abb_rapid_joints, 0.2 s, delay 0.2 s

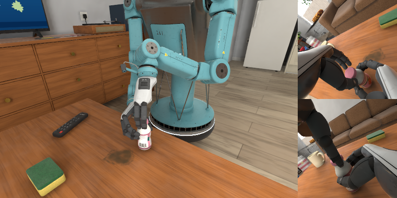R joints 39 -13 -37 59 -9 -3 85, 609 177 503, 19 92 -34, 98 -21 0, 36, tips 16 22 124, 21 74 125, 4 72 125. L joints 47 11 -32 104 -14 -100 61, 613 181 549, -1 0 -100, -81 -58 1, 38, tips 16 -20 124, 23 -73 125, 6 -73 125. Torso joints 30. Camera 941 481 837, -69 -58 -43, -63 78 -3
T_ROB_R: MoveAbsJ [39.4,-12.9,-37.5,58.6,-9.0,-2.6,84.7], vmax, fine, tool0;
T_ROB_R: g_MoveTo 36.3;
T_ROB_R: Set_thumb [15.8,21.8,123.9];
T_ROB_R: Set_index [20.5,74.0,125.2];
T_ROB_R: Set_middle [3.9,72.2,124.8];
T_ROB_L: MoveAbsJ [46.6,10.7,-31.6,104.0,-13.9,-100.3,61.5], vmax, fine, tool0;
T_ROB_L: g_MoveTo 38.0;
T_ROB_L: Set_thumb [15.9,-20.1,123.9];
T_ROB_L: Set_index [23.2,-73.0,125.4];
T_ROB_L: Set_middle [5.9,-73.2,125.1];
Set_torso [29.6];

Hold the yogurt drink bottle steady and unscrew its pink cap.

T_ROB_R: MoveAbsJ [39.4,-13.0,-37.4,57.9,-8.9,-2.4,84.7], vmax, fine, tool0;
T_ROB_R: g_MoveTo 21.7;
T_ROB_R: Set_thumb [18.3,61.3,107.9];
T_ROB_R: Set_index [20.1,45.7,115.8];
T_ROB_R: Set_middle [4.4,56.6,119.3];
T_ROB_L: MoveAbsJ [46.7,30.4,-31.6,108.4,25.3,-73.3,20.9], vmax, fine, tool0;
T_ROB_L: g_MoveTo 37.9;
T_ROB_L: Set_thumb [15.5,-20.2,123.7];
T_ROB_L: Set_index [24.2,-73.0,125.4];
T_ROB_L: Set_middle [5.8,-73.2,124.9];
